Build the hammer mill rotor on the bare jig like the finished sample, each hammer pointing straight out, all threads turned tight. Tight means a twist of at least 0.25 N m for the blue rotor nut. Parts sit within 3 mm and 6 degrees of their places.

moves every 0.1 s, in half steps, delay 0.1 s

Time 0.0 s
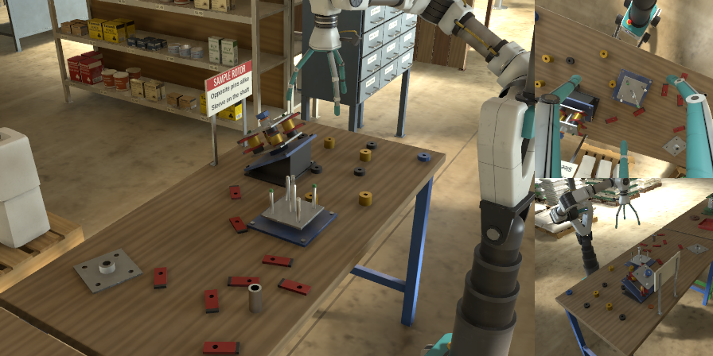C528 R539652645500600500432500426175t500404700i583548700m417548700e621595684

R501498497
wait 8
R500498496
B500503502
B501510506
B502519511
B502530517
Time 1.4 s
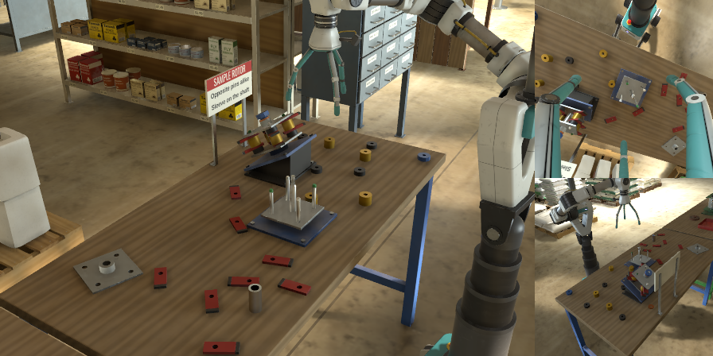C528 R539652644500600499433499426175t500404700i583548700m417548700e619595683

B502539523
B503548527
B504554531
B504559535
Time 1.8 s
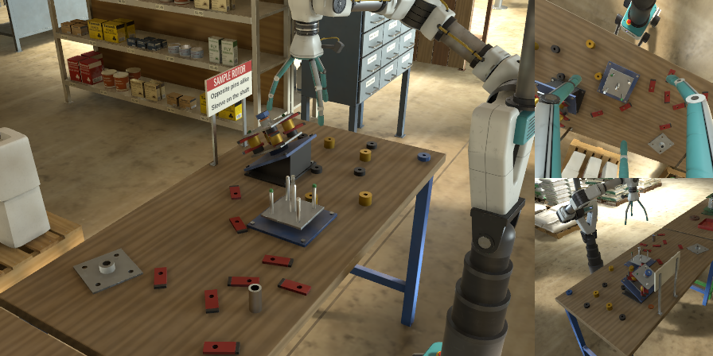C528 R523652624500600499438500422175t500404700i583548700m417548700e600595667

B503563538
B503567540
B504569541
B504569541
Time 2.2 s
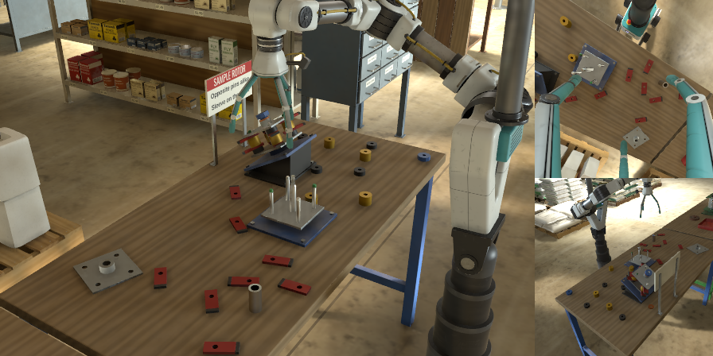C528 R500652590500600500447500415175t500404700i583548700m417548700e572595642

B504568541
B503566539
B503562537
B503556534
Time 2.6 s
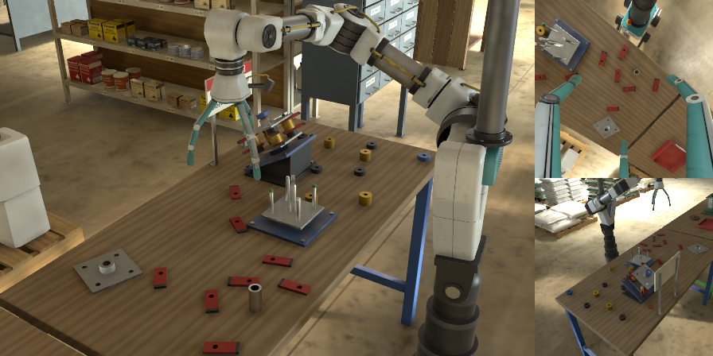C528 R479652550500600500457500409175t500404700i583548700m417548700e545595612

B503549530
B503542525
B503534520
B502525515
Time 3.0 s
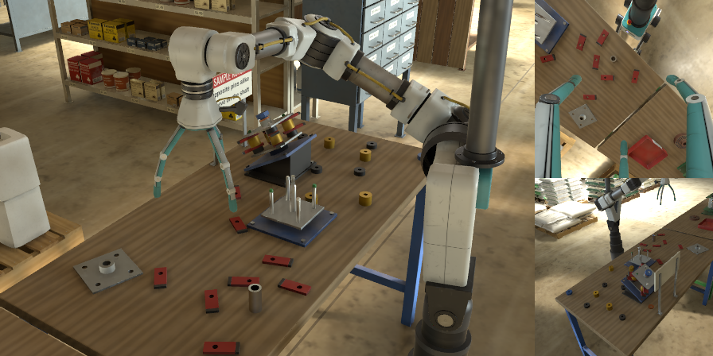C528 R467652518500600500466500406175t500404700i583548700m417548700e528595587

B501515509
B500506504
hold
hold
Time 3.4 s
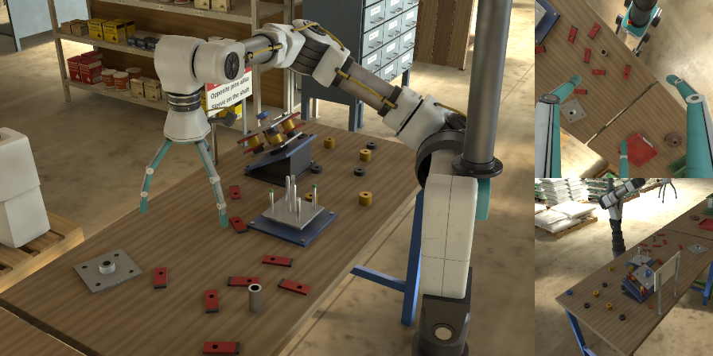C528 R464652507500600500469500405175t500404700i583548700m417548700e523595579

hold
hold
hold
hold
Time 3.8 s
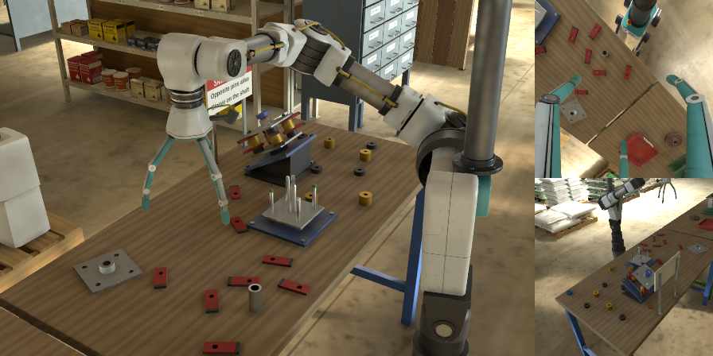C528 R465652509500600500469500405175t500404700i583548700m417548700e523595578

hold
hold
hold
R510520506500504500500t500503500i497499500m503499500
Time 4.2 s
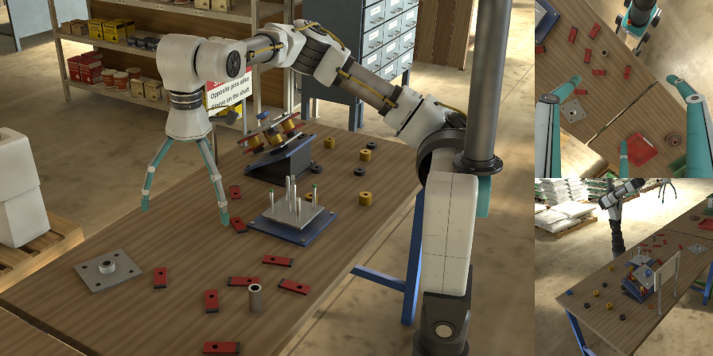C528 R465652508500600500469500405175t500404700i583548700m417548700e522595578

R519544515500508500500t500509500i492496500m508496500
R533580530500516500500t500512500i490494500m510494500
R542606544500524500500t500511500i491494500m509494500e515538578
R551626552500534500500t500511500i491494500m509494500e520540584
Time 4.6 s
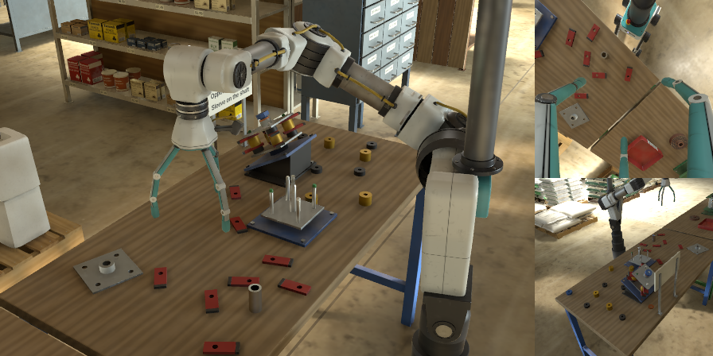C528 R467660512500600500464500407157t500415700i573543700m426543700e523597582

R555636555500540500500t500511500i491495500m509495500e523544585
R559640555500544500500t500511500i490495500m510495500e525544579
R559642555500546500500t500511500i490495500m510495500
R559642555500548500500t500511500i490494500m510494500
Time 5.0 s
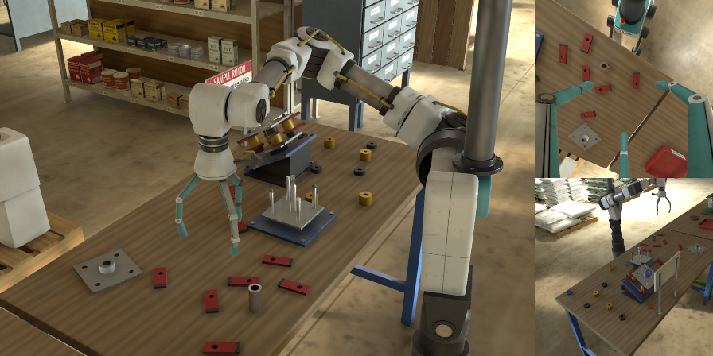C528 R476681521500600500445500417129t500430700i562536700m438536700e526603596

R558642556499548498500t500511500i491494500m509494500
R558642556499546498500t500511500i490494500m510494500e526558565
R558640556499542498500t500511500i490494500m510494500
R556636552500536500500t500511500i490494500m510494500
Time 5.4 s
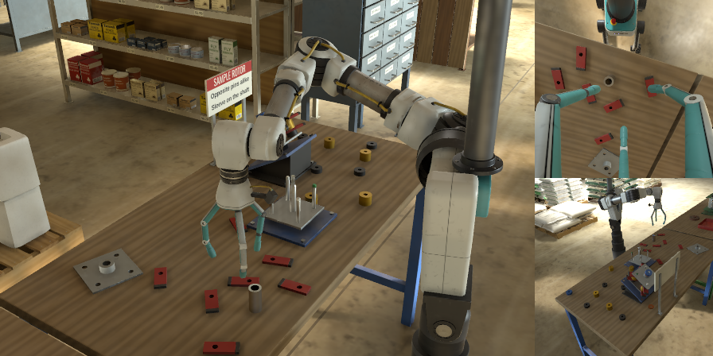C528 R484704530500600500425500434100t500444700i549528700m451528700e530612607

R550628546500528500500t500512499i490494500m510494500
R538604535500518500500t500512488i490494491m510494491
R524576521500510500500t500512478i489494481m511494481
R513550509t500512472i490494471m510494471
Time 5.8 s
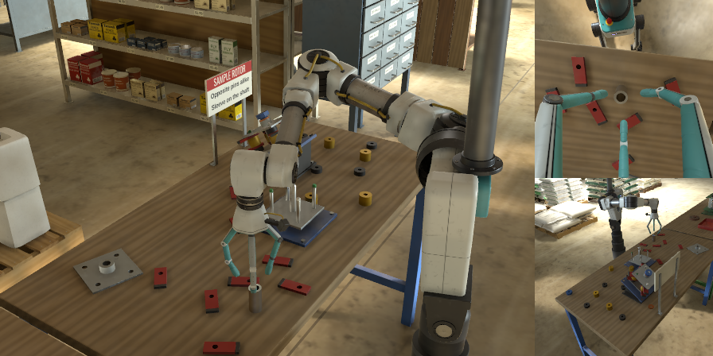C528 R491724538500600499416500446066t500461692i534520694m466520694e533622614

R507532501t500508489i493496491m507496491
R504518498t500512495i486492494m514492494
Rt500501495i499500493m501499493
R501502497t500502497i496498496m504498496
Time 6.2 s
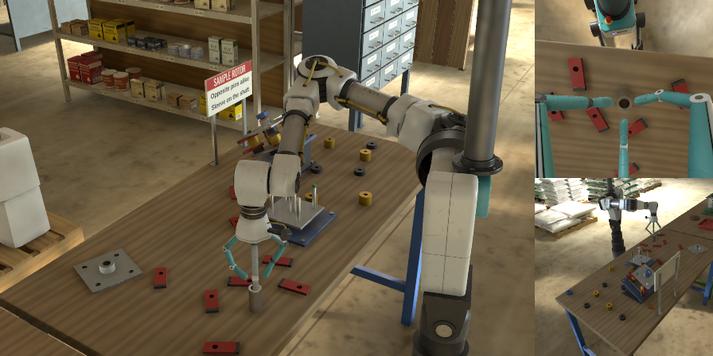C528 R493729539500600499415500447034t500476673i520511676m480511676e533627616

Rt500512491i486492489m514492489
Rt500502498i499499497m501500497
Rt500494499i507504497m493504497
hold
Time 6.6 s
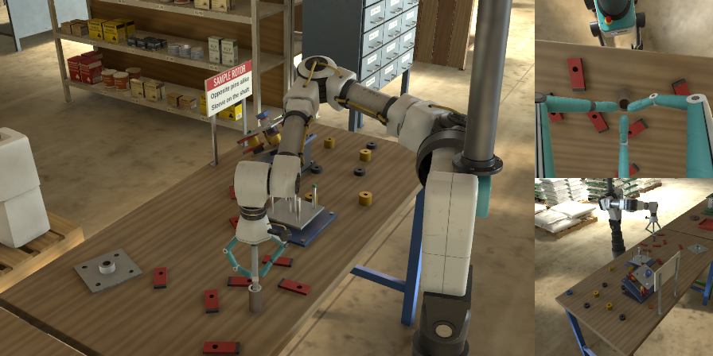C528 R493730539500600499415500447024t500480666i515509666m485509666e533627616

Rt500495501
R501496497
R502496495
hold
hold
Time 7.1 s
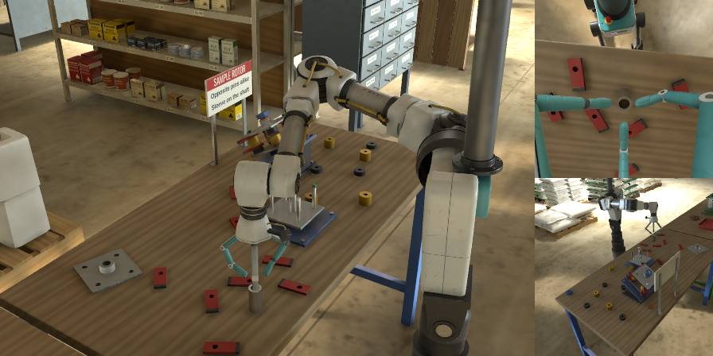C528 R492729539500600499415500447043t500472668i524514667m476514667e533627616

hold
R501512497
R499528498e497514499
R499548498e490526494
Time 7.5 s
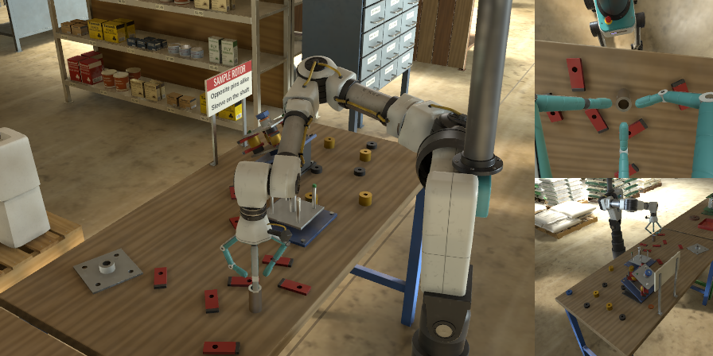C528 R493730538500600499415500447043t500472668i524514667m476514667e533627615

R499556498
R501554497
R499540498
R501522497
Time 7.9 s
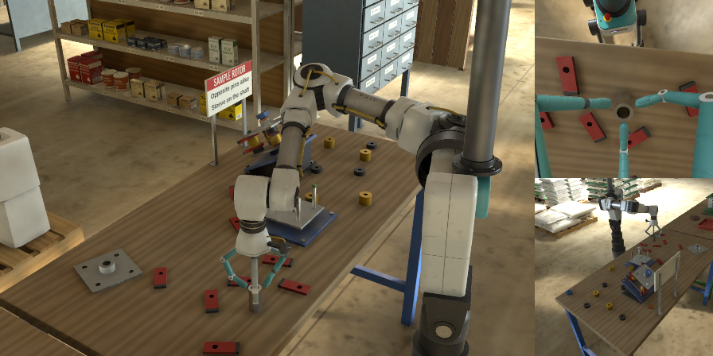C528 R492739538501600499415500447043t500472668i524514667m476514667e531631614

R504512498
hold
hold
hold
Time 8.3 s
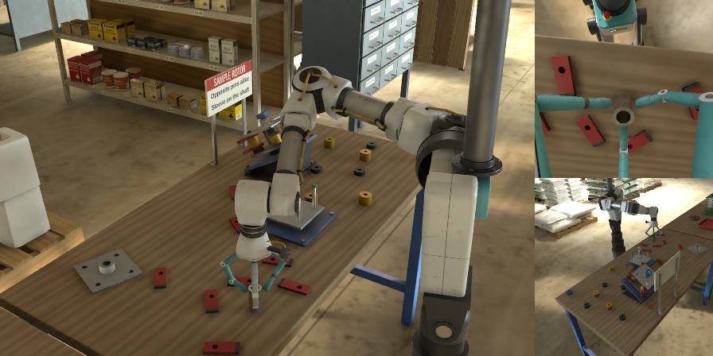C528 R492741538500600499415500447043t500472668i524514667m476514667e531634614

hold
Rt500505500i496498500m504498500
hold
Rt500505500i496498500m504498500
Rt500505500i496498500m504498500
Rt500505500i496498500m504498500
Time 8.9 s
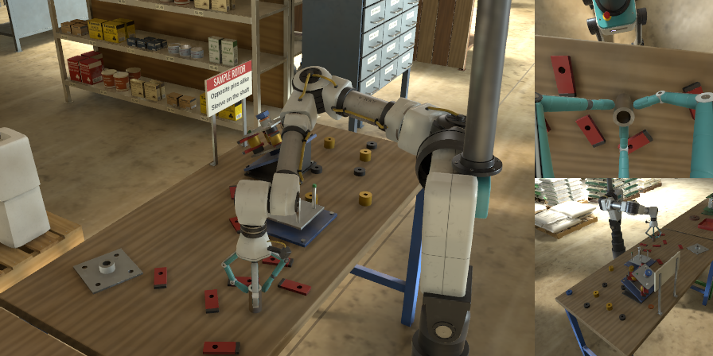C528 R492741538500600499415500447034t500477667i520512667m480512667e531634614

Rt500505500i496497500m504498500
Rt500499500i496497500m499500500
Rt500505497i495497497m505497497
Rt500510494i490494494m511493494
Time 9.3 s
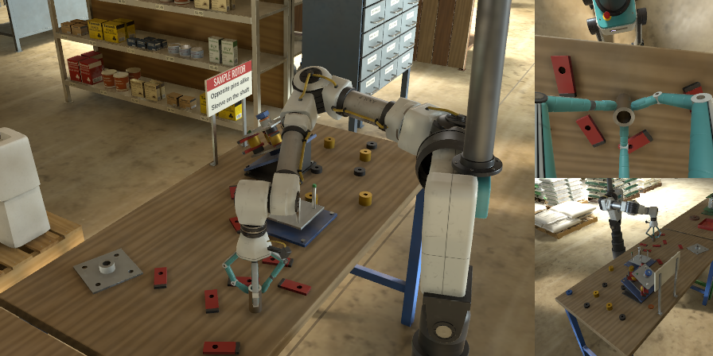C528 R492741538500600499415500447028t500480668i517510668m482511668e531634614

Ri491495494m512493494
R501488502
R505472509i491495495
R510454533
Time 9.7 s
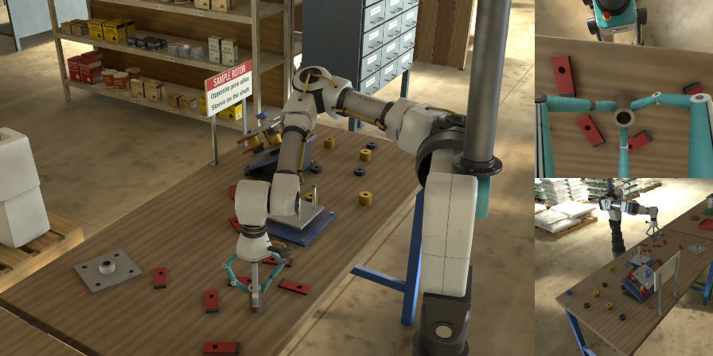C528 R492741539500600499415500447025t500482666i516509667m483510667e531634614

R522438570500502500500i490495494e567460558
R530430604t500510495i489494493m513492493e594454575
R538426629500504500500t500511494i487493492m514491492
R544428639502504499500t500512494i486492492m515491491
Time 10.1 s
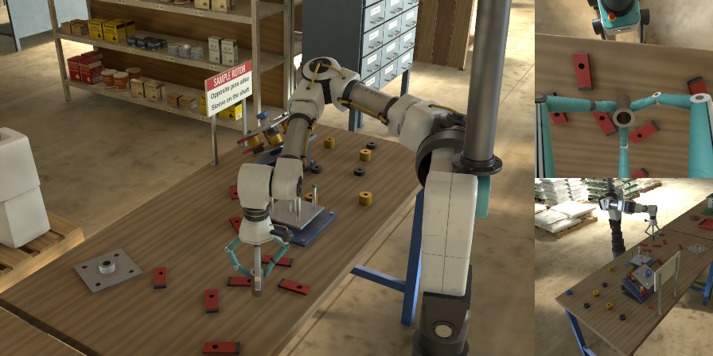C528 R494733548500600499415500447025t500482666i516510667m482510667e539628622

R545430646502504499500
R545430646502504499500m516491491e646482572
R544432648502506499500e648490562
R545432646502506499500e644496550
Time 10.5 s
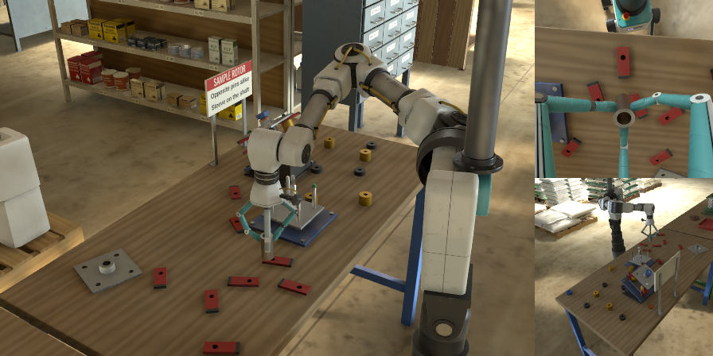C528 R501722571500600499414500449025t500482666i516510667m482510667e561624636

R543432646502506499500e642506542
R543432646e638510533
R544434648502504499500e629516524
R544436648502504499500
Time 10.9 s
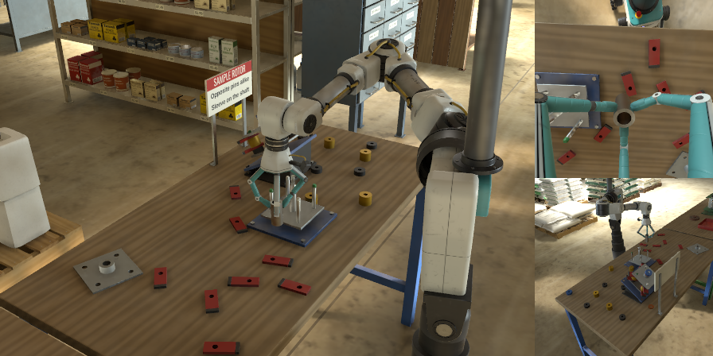C528 R506713592500600499412500452025t500483666i516510667m482510667e584624643

R546436647502506499500
R545438646t500510495i486492491
R545444641502504499500
R537456622
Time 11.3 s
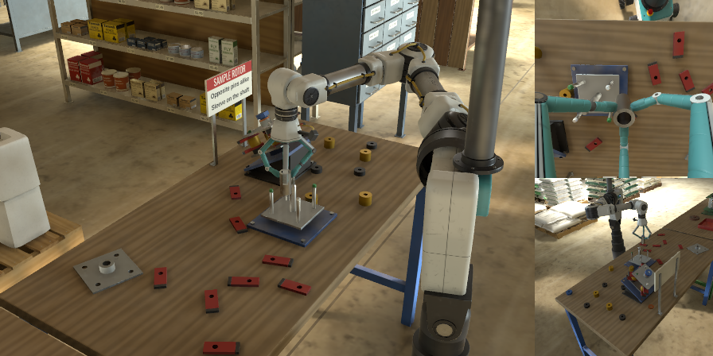C528 R514702619500600499411499454025t500482666i516510667m482510667e602628646

R529474593
R518492558
R510504529
R505508509
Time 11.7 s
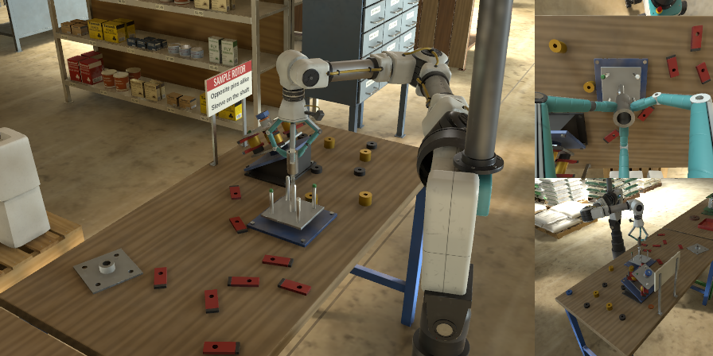C528 R518698636500600499411500455025t500482666i516510667m482510667e610631646

hold
hold
hold
hold
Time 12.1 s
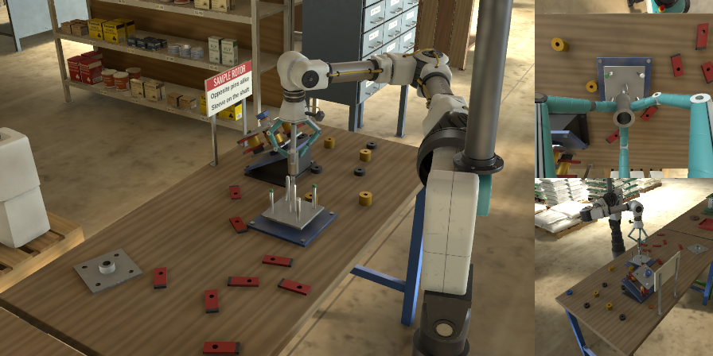C528 R519699638500600500411500455025t500482666i516510667m482510667e610632646

R502502495498500505500
R503510492496500509500
R504526494496500509500
R504540494
R503546496
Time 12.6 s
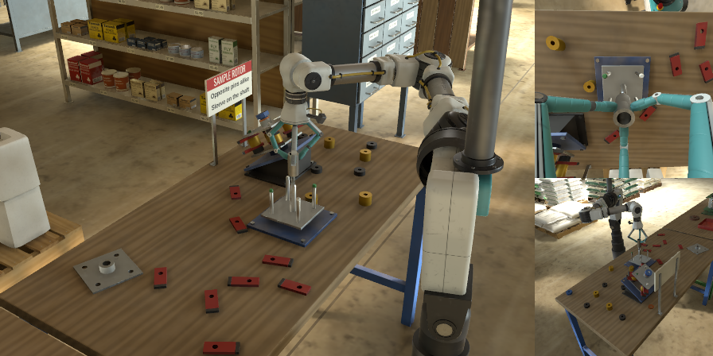C528 R519701637497600498411496455025t500482666i516510667m482510667e613633646

R501544497
R501540497
R501540497t500510496i485493490m516491490
R501554497e499506498
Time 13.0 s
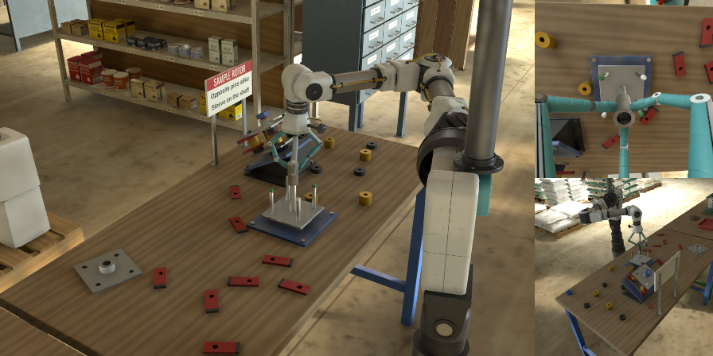C528 R519709637496600498411495455025t500482666i516510667m482510667e613635646

R501570497e497508499
R503584496e496510502
R503588496e493512504
R503578496e492510502
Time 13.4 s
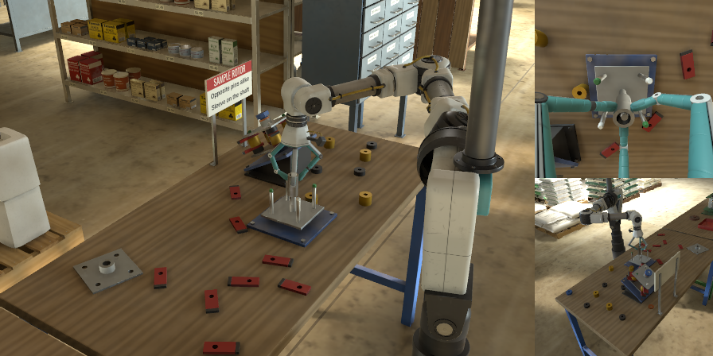C528 R519719637496600497411495455025t500482667i515510666m482510667e613636646

R501560497
R502536499
hold
hold
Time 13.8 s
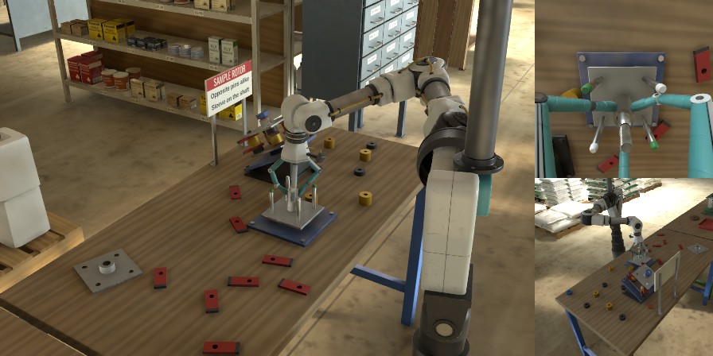C528 R519731637496600498411495455025t500482667i515510666m482510667e611637646

hold
hold
Rt500505498i492496496m509495496
Rt500499500i499500500m501500500
R501498497i501500500m499500500
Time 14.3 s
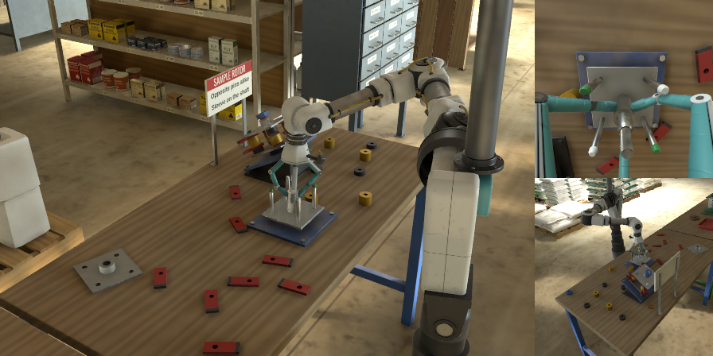C528 R519731637496600498411495455025t500482666i516510666m482511667e611638646

R501492497t500498500i501501500m499500500
R501472497t500498500i502501500m498500500
R501442497t500497500i502501500m498501500
R499400494t500491500i508504500m493504501
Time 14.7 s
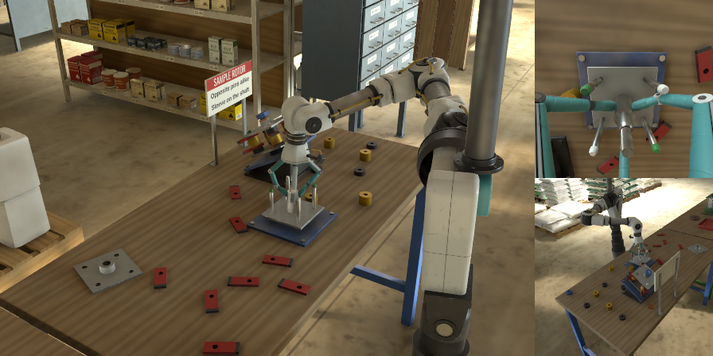C528 R519731637496600498411495455030t500480667i517511667m480512667e611637646

R492370488500502500500t500489504i509504504m492504505
R468360472m494503504
R442374451499504498500e439444499
R409410427499506498500t500499501
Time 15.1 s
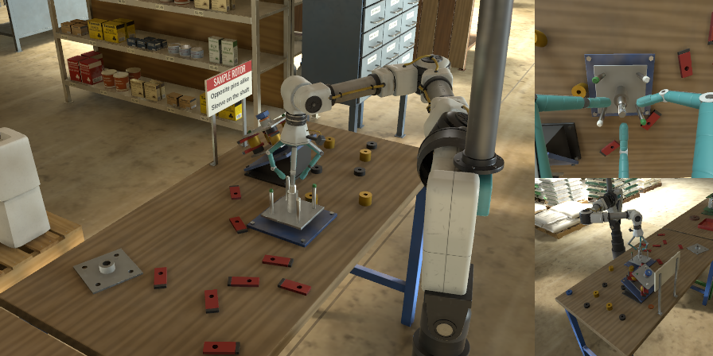C528 R517713636495600498411495456050t500469670i526516670m472516671e612635646

R385450410501510497500t500500501i501500501
R372488401501512497500
R367516397502514499500
R367538397502514499500e344468462
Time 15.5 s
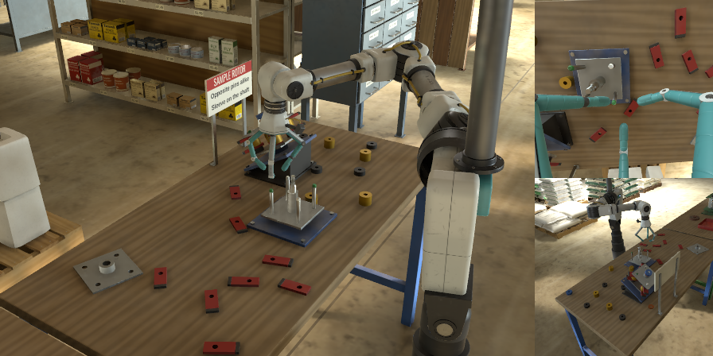C528 R501703624497600498409496460051t500468671i528516672m472516671e593624645

R369550396500516500500
R370558398500516500500
R372564399500518500500
R373568401500518500500e354522428
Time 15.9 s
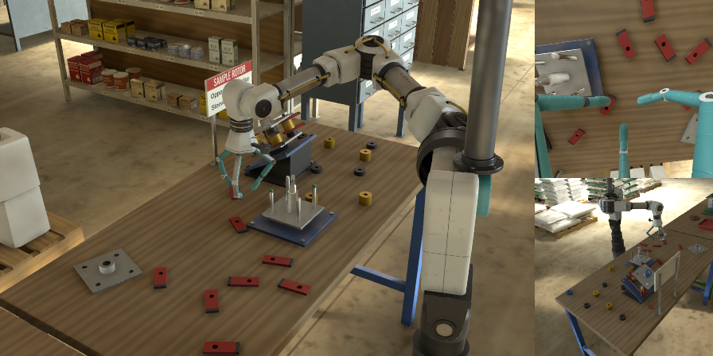C528 R483709610498600499406498466051t500468671i528516672m472516671e567620637

R373568401500516500500e357528418
R374568402500516500500e363536408
R374568402501516502500e369548401
R376568401501514502500e375556391
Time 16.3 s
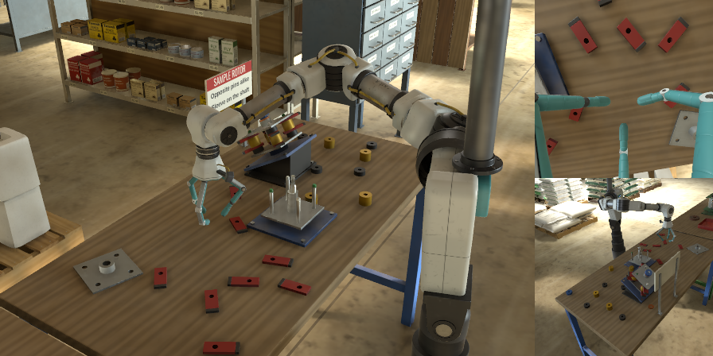C528 R460721593500600499403499477051t500468671i528516672m472516671e543624624

R376570401501512502500e382562378
R380572404501510502500
R388570411501508502500
R413560430
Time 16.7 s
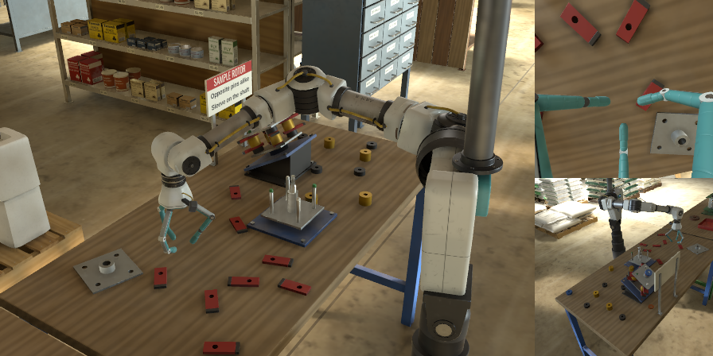C528 R440733577500600499401500484051t500468671i528516672m472516671e524633605

R441550449501504502500
R469536473
R487526487
R496516496
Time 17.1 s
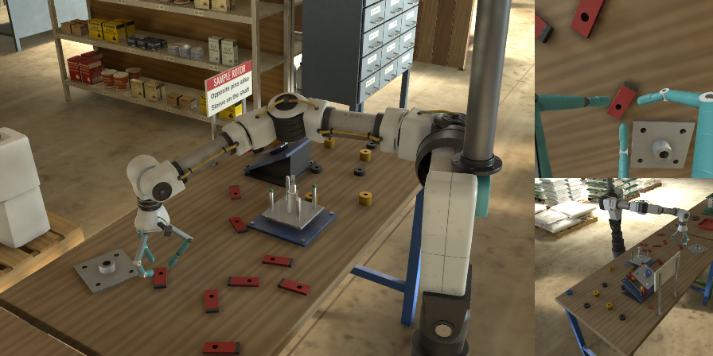C528 R428742568500600500401500486051t500468671i528516672m472516671e514642589

hold
hold
R503498496
hold
